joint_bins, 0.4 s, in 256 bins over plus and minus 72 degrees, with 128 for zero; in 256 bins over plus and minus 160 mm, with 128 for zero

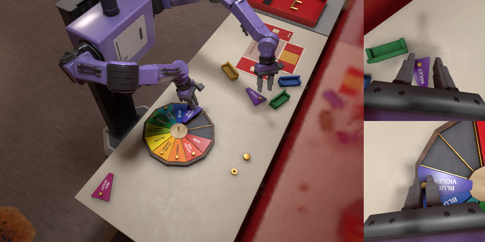R joints 118 10 53 116 59 61 84, 439 11 73, 40 7 -92, 17 -98 0, 13. L joints 107 36 50 66 118 54 -50, 686 239 114, 31 -34 -89, -73 -68 0, 38. Torso joints 713. Base. Camera 755 -627 1029, -28 47 -84, 85 52 0

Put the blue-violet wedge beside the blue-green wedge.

128 128 128 128 128 128 128 1 128 128 128 128 128 128 128 104 128 128 128 128
